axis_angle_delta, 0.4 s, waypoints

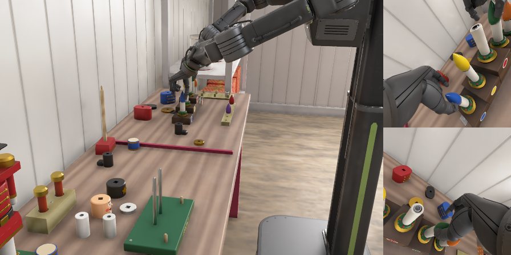R 577 -264 150, -1 1 -100, 99 -17 -1, 26, tips 15 12 104, 13 65 106, 6 37 62, -8 34 55, -18 33 50. L 575 -72 109, 0 0 -100, -94 34 0, 26, tips 11 -12 105, 13 -64 105, 5 -37 62, -8 -34 55, -18 -32 50. Base. Camera 250 1355 507, 18 -92 -34, -98 -19 1

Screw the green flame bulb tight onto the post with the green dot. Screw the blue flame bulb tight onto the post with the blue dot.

right position: 1.0 0.6 -0.1; rotation: 0.38 0.20 -0.90 0.1; gripper: 1.0; thumb: -0.2 0.6 0.0; index: 0.0 0.1 -0.1; middle: 0.0 0.0 0.0; ring: 0.0 0.0 -0.1; little: 0.0 0.0 0.0
left position: 1.2 0.4 0.0; rotation: -0.24 -0.26 -0.94 0.1; gripper: 1.1; thumb: 0.1 -0.7 -0.1; index: 0.0 0.1 0.0; middle: 0.0 0.0 0.0; ring: 0.0 0.0 0.0; little: 0.0 0.0 0.0
base: 0.0 0.0 0.0
